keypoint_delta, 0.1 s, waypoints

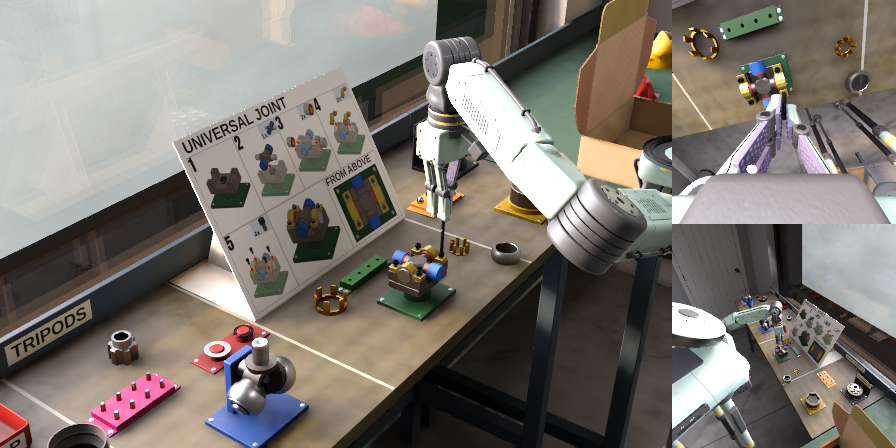R 174 707 1326, 0 100 0, 79 0 62, 4. Base. Camera 876, 0 49 87, 100 0 0

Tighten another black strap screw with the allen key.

R502500499499500512500500490 B500500500
